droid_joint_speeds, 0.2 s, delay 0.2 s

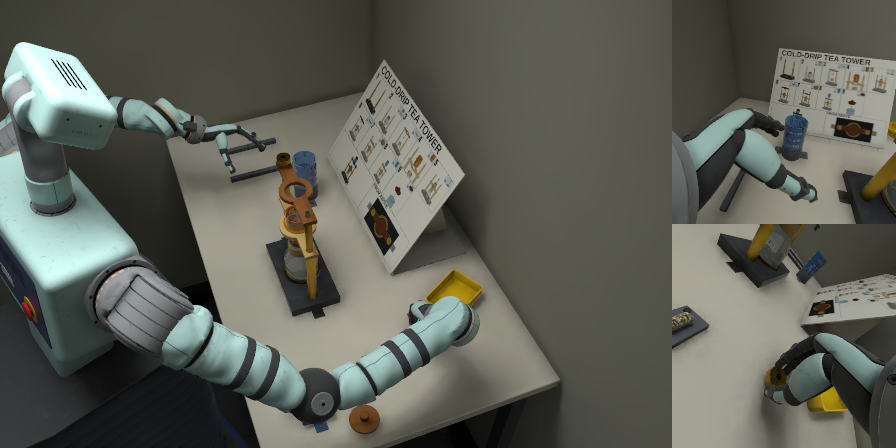R joints 36 42 0 63 106 -102 -43, 536 -379 778, 0 0 -100, 39 92 0, 26, tips 13 19 105, 18 57 106, 3 58 105. L joints 35 67 -38 123 50 -42 107, 501 155 920, 14 -75 -64, -98 -18 0, 81, tips 13 9 103, 17 -88 105, 3 -88 105. Torso joints 222. Base. Camera -100 -882 2012, 43 51 -75, 76 -65 -1

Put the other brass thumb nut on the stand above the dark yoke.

[0.00, 0.00, 0.00, 0.00, 0.00, 0.00, 0.00, 0.90, -0.001, -0.009, 0.001, -0.004, -0.005, -0.003, 0.000, 0.007, 0.001, 0.00, 0.00, 0.00, 0.00, 0.00, 0.00, 0.00, 0.00, 0.000, 0.000, 0.000, 0.000, 0.000, 0.000, 0.000, 0.000, 0.000, 0.000, 0.000, 0.000, 0.00]
